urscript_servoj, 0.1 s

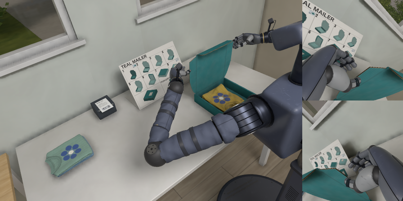R joints 123 64 -136 98 23 24 153, 593 -215 269, 3 97 -26, 100 -3 0, 24, tips 15 27 125, 21 66 125, 4 66 126, -13 67 122, -27 69 109. L joints 37 67 -32 127 51 -31 108, 539 164 268, 30 -92 -26, -95 -31 -1, 24, tips 15 -27 125, 21 -67 125, 4 -67 125, -13 -67 122, -27 -69 109. Torso joints 624. Base. Camera -322 664 902, 74 -24 -63, -41 -90 -14
servoj([2.1402, 1.1257, -2.3821, 1.7113, 0.4000, 0.4183, 2.6738]) # right
rq_move(191) # right
set_thumb([0.015, 0.027, 0.125]) # right
set_index([0.021, 0.066, 0.125]) # right
set_middle([0.004, 0.066, 0.126]) # right
set_ring([-0.013, 0.067, 0.122]) # right
set_little([-0.027, 0.069, 0.109]) # right
servoj([0.6377, 1.1702, -0.5649, 2.2120, 0.8857, -0.5416, 1.8815]) # left
rq_move(190) # left
set_thumb([0.015, -0.027, 0.125]) # left
set_index([0.021, -0.067, 0.125]) # left
set_middle([0.004, -0.067, 0.125]) # left
set_ring([-0.013, -0.067, 0.122]) # left
set_little([-0.027, -0.069, 0.109]) # left
set_torso([0.624])
set_base([0.000, 0.000, 0.0000])

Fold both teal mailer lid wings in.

servoj([2.0740, 1.1337, -2.3449, 1.7078, 0.4205, 0.4152, 2.6194]) # right
rq_move(190) # right
set_index([0.021, 0.067, 0.125]) # right
set_middle([0.005, 0.067, 0.125]) # right
servoj([0.5865, 1.1654, -0.5662, 2.2065, 0.8383, -0.5067, 1.8900]) # left
rq_move(189) # left
set_thumb([0.015, -0.026, 0.125]) # left
set_middle([0.004, -0.068, 0.125]) # left
set_little([-0.027, -0.068, 0.109]) # left
set_torso([0.640])
